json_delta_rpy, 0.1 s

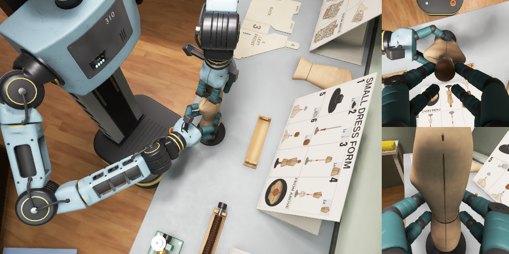R 418 45 152, 14 94 -30, 99 -15 0, 36, tips 18 -28 131, 19 25 131, -19 28 131, -19 -28 131. L 435 52 304, 0 0 -100, 1 100 0, 25, tips 18 20 132, 19 -21 132, -19 -17 131, -19 17 131. Base. Camera 625 -276 961, -26 29 -92, 82 57 -6

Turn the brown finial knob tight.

{"right": {"grip": 0.19}, "left": {"position": {"x": -1.0, "y": -2.6, "z": 0.1}, "rotation": {"roll": 0.0, "pitch": 0.0, "yaw": -8.3}, "grip": 0.07, "thumb": {"thumb_x": 0.0, "thumb_y": -2.6, "thumb_z": -0.8}, "index": {"index_x": 0.0, "index_y": 3.7, "index_z": -1.2}, "middle": {"middle_x": 0.0, "middle_y": 3.7, "middle_z": -1.4}, "ring": {"ring_x": 0.0, "ring_y": -3.7, "ring_z": -1.4}}}
